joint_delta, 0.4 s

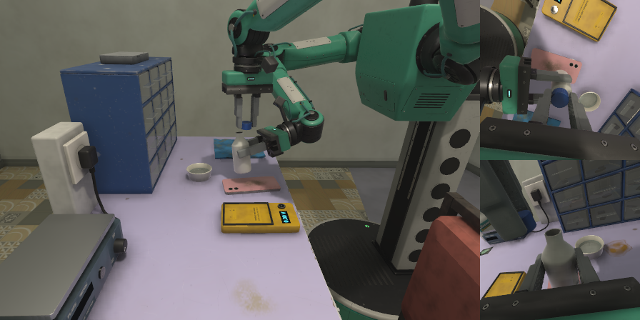R joints 82 -8 -114 94 4 -86 -60, 582 212 98, 94 25 -25, 22 -97 -14, 45. L joints -51 144 43 106 117 -63 155, 568 228 180, -1 0 -100, 97 25 -1, 27. Torso joints 544. Camera 618 888 375, -5 -91 -41, -100 4 3

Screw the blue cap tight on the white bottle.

R495453464469494427464490 L493499498506486511504490
